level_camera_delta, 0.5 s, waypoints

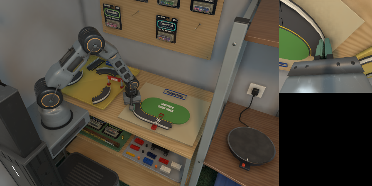R -46 943 970, 0 100 0, -98 0 -20, 4. Base. Camera 975, 0 65 76, 100 0 0

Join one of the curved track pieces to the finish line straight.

R500500500500500500512 B500500500
